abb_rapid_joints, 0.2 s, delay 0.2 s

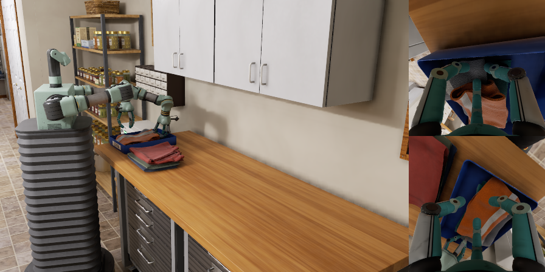R joints 100 -14 -93 82 -120 114 127, 406 151 160, 5 -13 -99, -36 92 -14, 50, tips 0 -33 147, 29 17 146, -29 17 146. L joints 91 19 -115 44 -115 105 -58, 631 295 53, -13 24 -96, 64 -72 -27, 32, tips 0 24 146, 21 -12 147, -21 -12 146. Torso joints 480. Base. Camera 376 -2222 765, 20 94 -28, 98 -21 1
T_ROB_R: MoveAbsJ [99.7,-13.8,-93.3,82.2,-120.2,114.1,126.5], vmax, fine, tool0;
T_ROB_R: g_MoveTo 50.3;
T_ROB_R: Set_thumb [0.0,-32.8,146.5];
T_ROB_R: Set_index [28.8,16.9,146.3];
T_ROB_R: Set_middle [-28.5,16.8,146.5];
T_ROB_L: MoveAbsJ [91.2,19.2,-114.5,44.1,-114.8,104.6,-57.6], vmax, fine, tool0;
T_ROB_L: g_MoveTo 32.1;
T_ROB_L: Set_thumb [0.0,24.1,146.5];
T_ROB_L: Set_index [20.6,-12.1,146.7];
T_ROB_L: Set_middle [-20.9,-12.0,146.4];
Set_torso [480.2];
Set_base [0.0,0.0,0.0];

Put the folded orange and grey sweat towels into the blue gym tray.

T_ROB_R: g_MoveTo 50.2;
T_ROB_R: Set_thumb [0.0,-33.3,146.7];
T_ROB_R: Set_index [28.6,16.9,146.3];
T_ROB_R: Set_middle [-28.4,16.9,146.5];
T_ROB_L: MoveAbsJ [89.9,19.2,-114.2,43.5,-114.8,103.6,-56.9], vmax, fine, tool0;
T_ROB_L: g_MoveTo 32.3;
T_ROB_L: Set_thumb [0.0,23.9,146.9];
T_ROB_L: Set_index [20.7,-12.5,146.6];
T_ROB_L: Set_middle [-20.5,-12.2,146.5];
